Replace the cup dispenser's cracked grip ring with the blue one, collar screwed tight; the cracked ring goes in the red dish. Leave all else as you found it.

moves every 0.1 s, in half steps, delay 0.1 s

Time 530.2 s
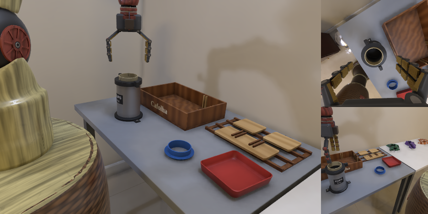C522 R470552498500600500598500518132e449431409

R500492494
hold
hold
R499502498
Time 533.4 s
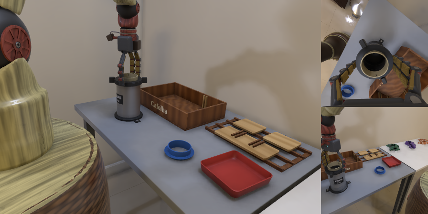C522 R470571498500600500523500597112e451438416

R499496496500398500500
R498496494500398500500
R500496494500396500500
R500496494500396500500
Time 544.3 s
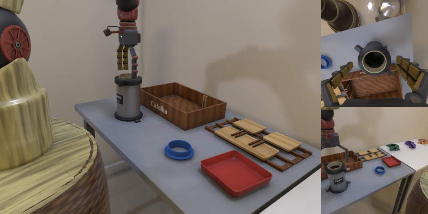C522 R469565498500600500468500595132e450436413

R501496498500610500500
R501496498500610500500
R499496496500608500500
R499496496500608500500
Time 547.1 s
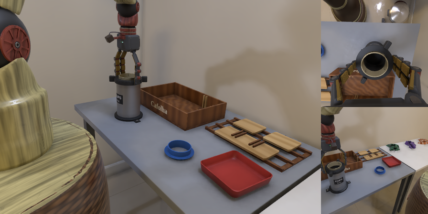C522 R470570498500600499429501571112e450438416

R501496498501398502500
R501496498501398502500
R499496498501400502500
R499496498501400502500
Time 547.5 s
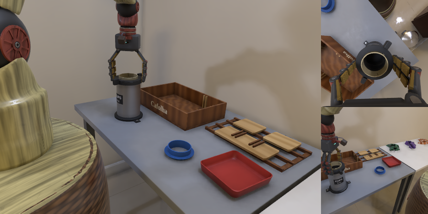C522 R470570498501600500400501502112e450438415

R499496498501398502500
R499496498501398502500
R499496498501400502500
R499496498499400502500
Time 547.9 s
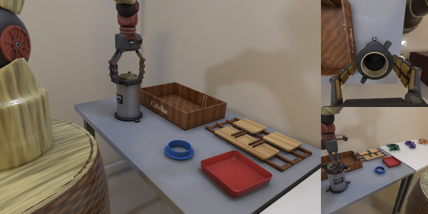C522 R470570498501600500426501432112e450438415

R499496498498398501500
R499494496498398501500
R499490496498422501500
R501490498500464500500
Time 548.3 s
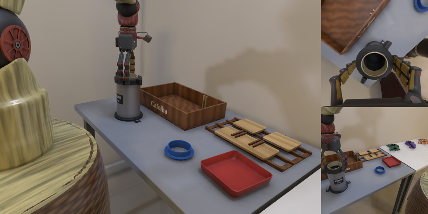C522 R470570498500600500492500400112e450438415

R501490496
hold
R501496496500500500500
hold
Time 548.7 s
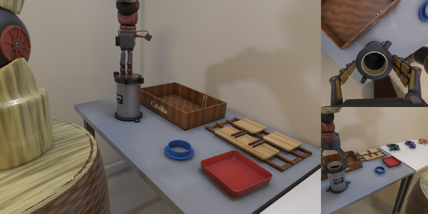C522 R470569498500600500500500400112e450437415

hold
R501474496
R501452491
R506438473
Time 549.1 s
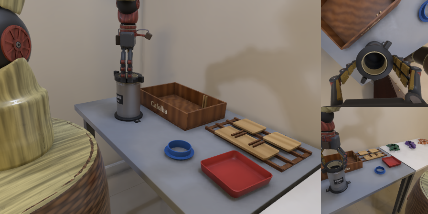C522 R470566498500600500500500400112e450437414

R513440448
R522456416
R527480391
R530496380
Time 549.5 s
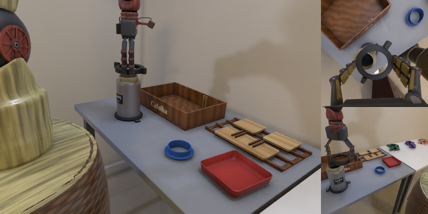C522 R473556485500600500500500400112e450428403

R531500382
R528516393
R525536411
R516570443
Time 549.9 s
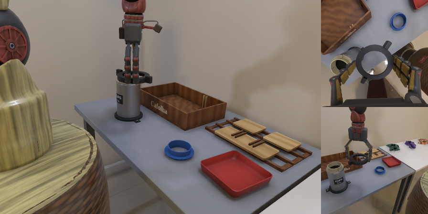C522 R479559461500600501500501400112e450421387

R508598472
R503618491
R501620496
R499616496
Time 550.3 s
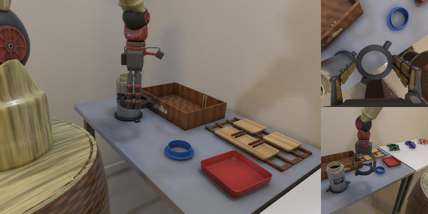C522 R481581456500600499501499400112e455428394

R499608496
R499590496
R499568498
R499544498
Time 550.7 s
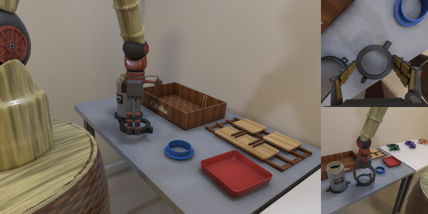C522 R481603455500600499500499400112e460441407

R499528498
R501512498
hold
hold
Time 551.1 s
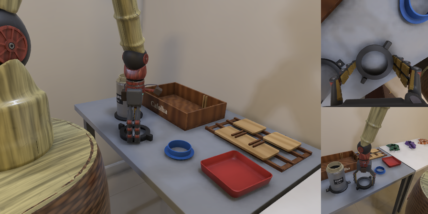C522 R481609455500600500501500400112e462446411

hold
R499498498500500500520
hold
hold
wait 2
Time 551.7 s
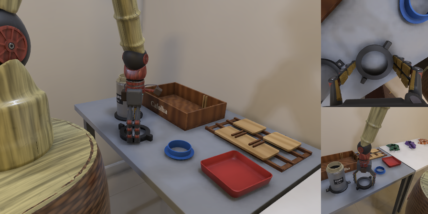C522 R481609455500600500500500400117e462447411

hold
hold
hold
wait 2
R501476498
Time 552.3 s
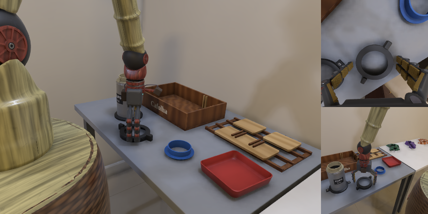C522 R481609456500600500500500400132e462447411

R501452498
R499420498
R499398498
R500382500
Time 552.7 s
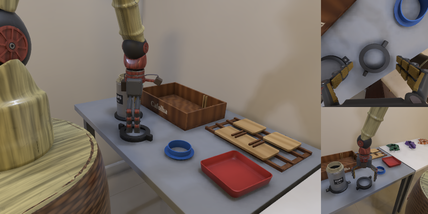C522 R481597456500600500500500400132e460440406

R501378498
R501374498
R501376502
R497386511
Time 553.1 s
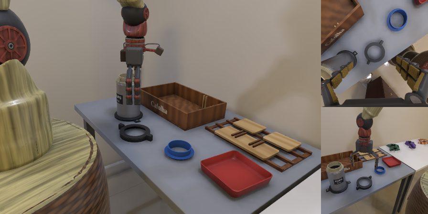C522 R481571456501600500500500400132e454426391

R492404530498500501470
R483436562
R476468591
R471490611
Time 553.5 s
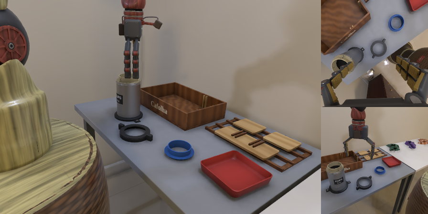C522 R478554465501600499500499400132e449420386

R470496616502498501500
R472496607
R474494592
R479496567
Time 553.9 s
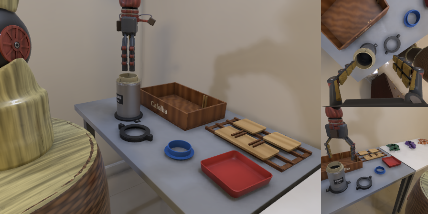C522 R472554490500600498501498400112e449427402

R489496545
R496496520
hold
hold
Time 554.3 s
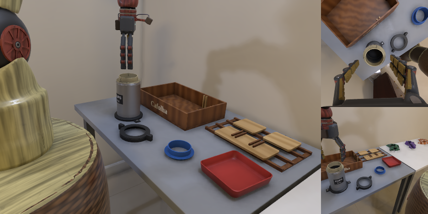C522 R470554499500600499501499400102e449431409

hold
R499512498
R499530498
R499544498
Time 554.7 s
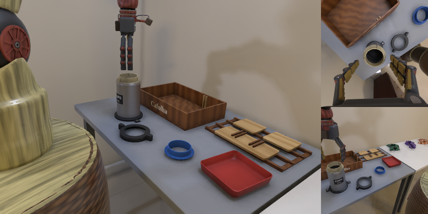C522 R470556498500600500501500400102e449432410

R501548498500500500476
R501540496
R501524496
hold
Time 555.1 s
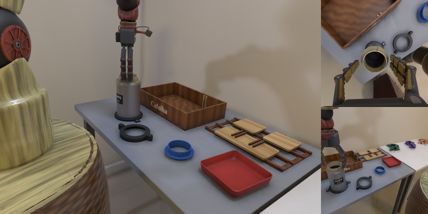C522 R470565499500600499501499400102e450436414

R499500496
hold
R501498498500500500485
hold
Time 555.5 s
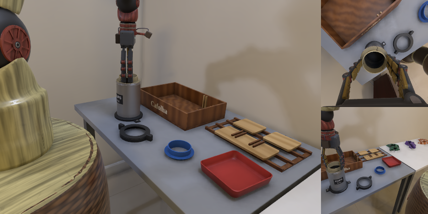C522 R469566499500600500501500400077e450436414

hold
hold
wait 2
R499474496
R501452496
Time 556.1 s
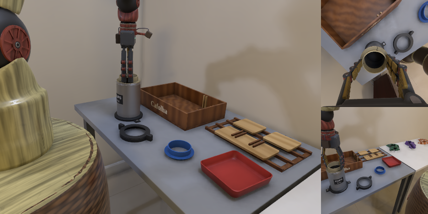C522 R470566498500600499501499400077e450436414

R510428484
R524424468
R547442442
R567472417
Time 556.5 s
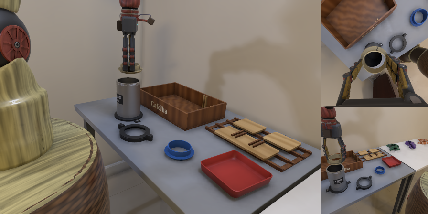C522 R473552494500600500501500400077e450430407

R578492405
R581496402
R580496400
R580498400
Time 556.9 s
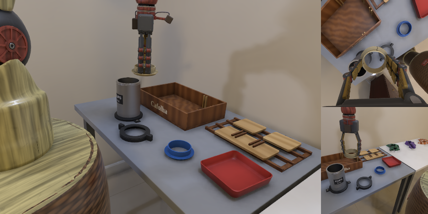C522 R490551474499600500501500400077e454424394

R582498400
R582498400
R582496400
R582496400
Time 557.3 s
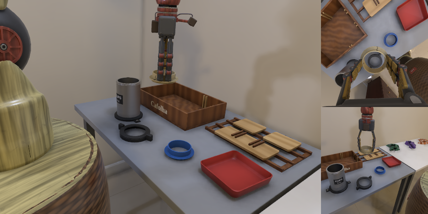C522 R507551453499600500501500400077e459420383

R582498400
R582498400
R582498400
R582496400499500498500
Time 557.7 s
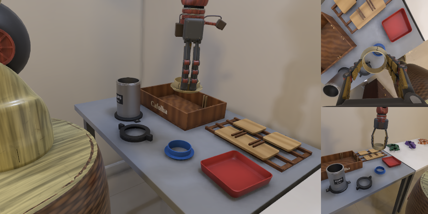C522 R522551434499600500501500400077e463418374

R582496400
R582498400
R581502402
R577510410
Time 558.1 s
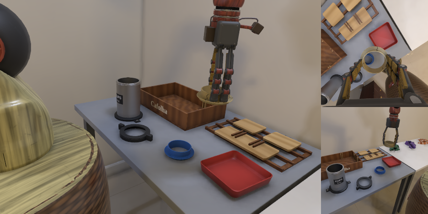C522 R542551410499600501501501400077e469419367

R560538429
R542570452
R520600475
R504618493
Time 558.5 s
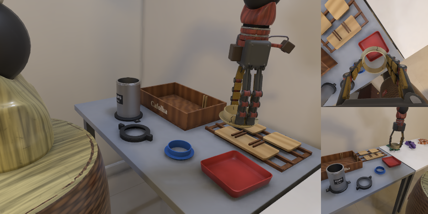C522 R554562396499600501501501400077e479423364

R496618499
R496606501
R498578501
R498550501
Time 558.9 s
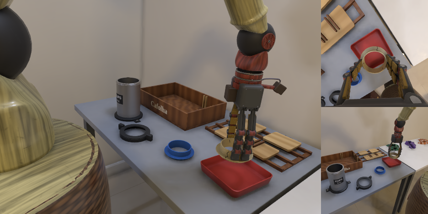C522 R554586396499600500501500400077e492434369

R496522501
hold
R498496501
hold
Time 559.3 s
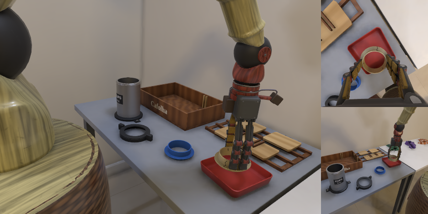C522 R554591396500600500501500400077e495438370

hold
hold
hold
R496496501
hold
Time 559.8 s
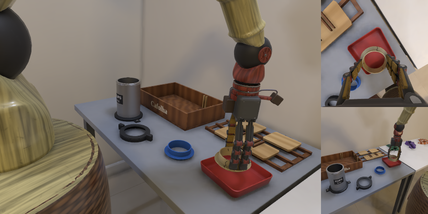C522 R554591396500600500501500400077e496438370

hold
hold
R506502505
R511506509
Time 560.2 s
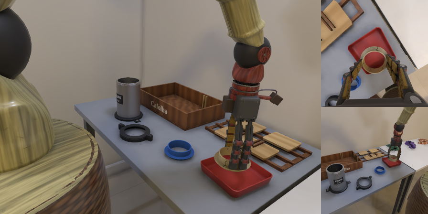C522 R554591396500600500501500400077e495438370

R514506510
R511506507
R506514505
R498524501
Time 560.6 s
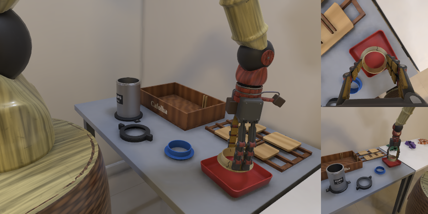C522 R557593398499600500501500400077e498441372

R496534499
R498536499
R498530499
R498520499
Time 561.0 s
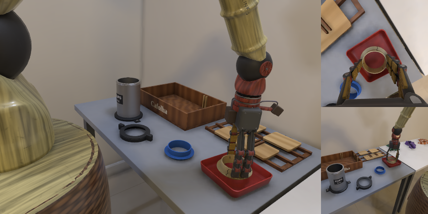C522 R557600398499600500501500400077e502445373

hold
R496500499
hold
hold
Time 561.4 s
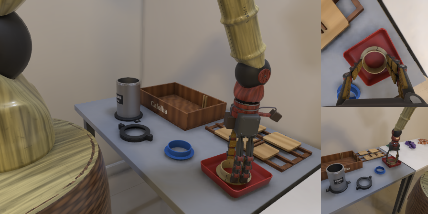C522 R557604398500600500501500400077e503447374

R500496500500500500513
hold
hold
hold
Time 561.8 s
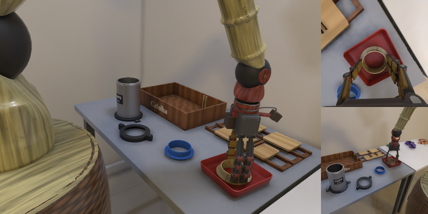C522 R557604398500600500501500400077e503447374

R496496499
hold
hold
hold
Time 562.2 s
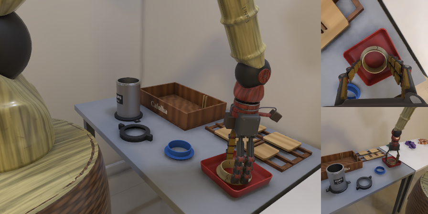C522 R557604398500600500501500400090e503447374

R498478501
R496458501
R489434505
R477426513500500500512
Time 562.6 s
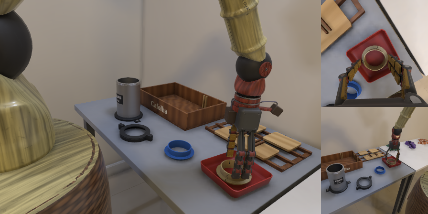C522 R557598398500600500501500400090e501445373

R453440531
R431466548
R414486562
R407494566
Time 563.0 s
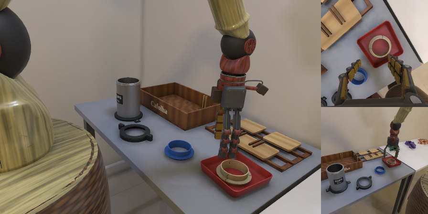C522 R546588406500600500501500400091e491436374

R403498567
R407498564
R418500554
R436502543
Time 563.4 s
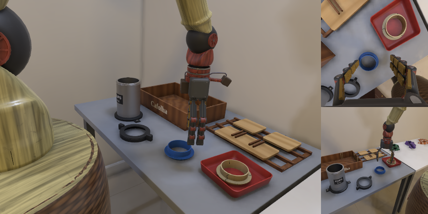C522 R526588421501600499501499400102e480433381

R462514526
R483522512
R496516501
R499504498
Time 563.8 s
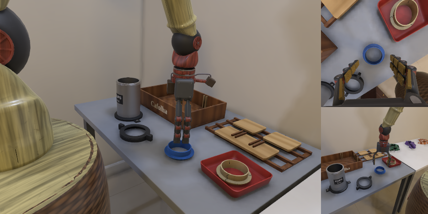C522 R519591426500600499501499400102e477434386

hold
hold
hold
hold
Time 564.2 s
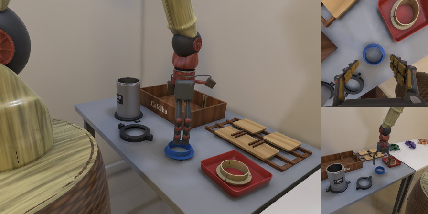C522 R519591426500600500501500400102e478434386

hold
R501498498
hold
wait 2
R502512499
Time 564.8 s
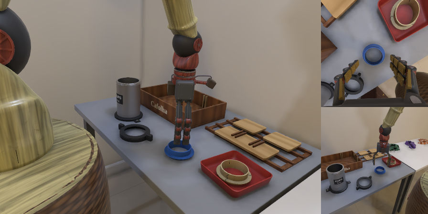C522 R519592426500600500501500400102e478434386

R506530500
R506546500
R504550501500500500476
R502540499
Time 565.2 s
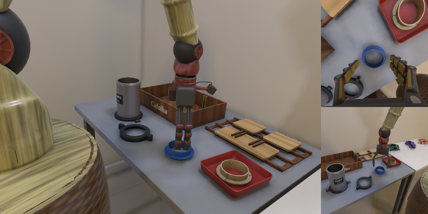C522 R520596426500600500501500400102e481439389

R499526498
R497510497
hold
hold
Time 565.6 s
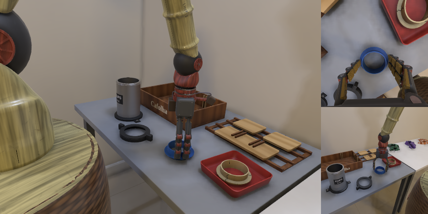C522 R520605426499600500501500400092e484443392

R499498498500500500493
hold
hold
R499498498500500500495
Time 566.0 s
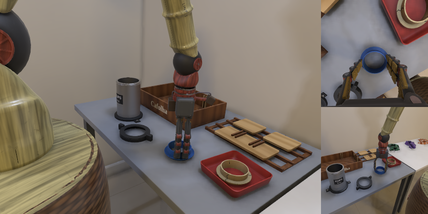C522 R520605426500600500501500400077e484443392

hold
hold
R499476498500498500500
R500450500500496500500
R500414500500490500500
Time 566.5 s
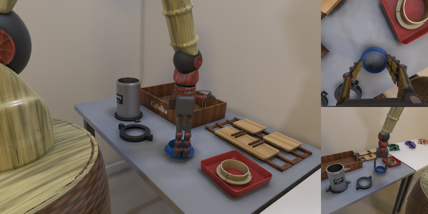C522 R520602427500600500502500400077e484442391

R497392497500486500500
R499374498500482500500
R499370498500480500500
R499372502499478502500
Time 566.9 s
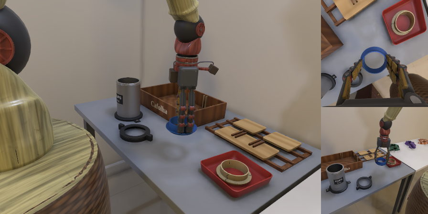C522 R520578426501600500513500401077e474429382

R494378508499478502500
R478406532499478502500
R457438557500478500500
R440470583500476500500
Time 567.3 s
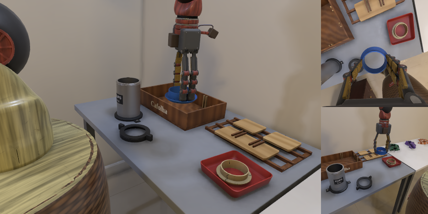C522 R518557429500600500527500404077e462419373

R430488599501474502500
R423498603501474502500
R423498605502474501500
R423496603502476501500
